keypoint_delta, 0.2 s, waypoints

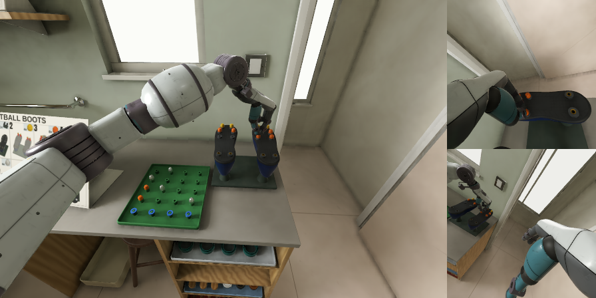R 449 45 202, 0 100 0, 5 0 100, 119, tips 21 -14 152, 30 130 154, 6 130 155. L 136 330 575, 2 100 1, -90 2 -43, 0, tips 21 -50 152, 26 -64 155, 9 -53 85. Base. Head 3 36. Camera 515, 0 59 81, 100 0 0

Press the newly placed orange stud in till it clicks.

R500500501500500500500500500t500500500i500500500 L477475493488501493514500506t500516501i497482500m500499508 B500500500 E501500
